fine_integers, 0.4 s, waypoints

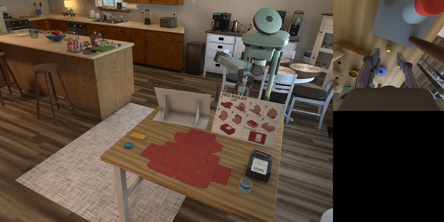R 617 -50 98, 0 -1 -100, -93 -37 1, 44. Base. Camera 2434 225 927, -78 -41 -48, -47 88 2
61681,-5019,9809,25925,-17581,10,4406,0,0,0

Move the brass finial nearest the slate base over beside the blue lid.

61485,-4684,2374,25207,-18753,0,4406,-7,-9,0
